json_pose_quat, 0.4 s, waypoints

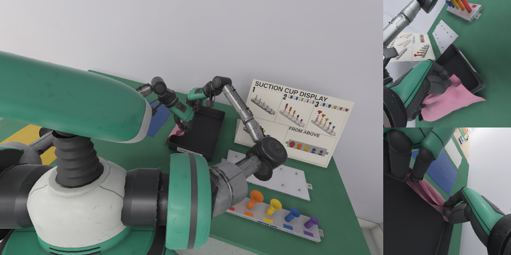R 612 -267 83, 26 -9 -96, 34 94 1, 0, tips 17 44 122, 22 56 127, 5 52 124, -13 47 122, -27 49 109. L 464 -213 80, 19 -6 -98, 34 94 1, 0, tips 18 -47 123, 20 -61 125, 3 -44 124, -13 -47 122, -27 -50 110. Base. Camera -121 -163 619, 74 -11 -67, -4 -99 11
{"right": {"position": [0.612, -0.267, 0.083], "rotation": [0.138, 0.173, 0.975, -0.020], "gripper": 0.000, "thumb": [0.017, 0.044, 0.122], "index": [0.022, 0.056, 0.127], "middle": [0.005, 0.052, 0.124], "ring": [-0.013, 0.047, 0.122], "little": [-0.027, 0.049, 0.109]}, "left": {"position": [0.464, -0.213, 0.080], "rotation": [0.100, 0.174, 0.980, -0.013], "gripper": 0.000, "thumb": [0.018, -0.047, 0.123], "index": [0.020, -0.061, 0.125], "middle": [0.003, -0.044, 0.124], "ring": [-0.013, -0.047, 0.122], "little": [-0.027, -0.050, 0.110]}, "base": [0.000, 0.000, 0.000]}

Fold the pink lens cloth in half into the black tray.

{"right": {"position": [0.599, -0.306, 0.075], "rotation": [0.127, 0.174, 0.976, -0.019], "thumb": [0.020, 0.075, 0.103], "index": [0.018, 0.025, 0.112], "middle": [0.005, 0.044, 0.120]}, "left": {"position": [0.450, -0.253, 0.073], "rotation": [0.092, 0.172, 0.981, -0.014], "thumb": [0.021, -0.081, 0.101], "index": [0.020, -0.039, 0.116], "middle": [0.006, -0.036, 0.119]}}
